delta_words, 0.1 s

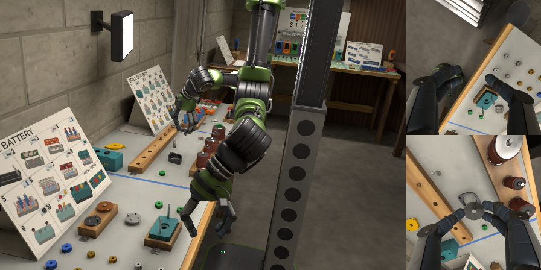R -39 511 1362, -1 100 1, 80 1 -60, 29, tips 0 -23 145, 12 24 146, -12 22 147. L 49 496 680, 0 100 0, -98 0 -19, 43, tips 0 30 145, 12 -29 146, -12 -29 147. Base. Camera 648, 3 36 93, 100 -8 0

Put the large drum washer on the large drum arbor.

R right 43 down 1 near 58 tipaway 0 close 15t500510497i500492498m500491498 L right 0 open 1i500500500m500501500 B500500500
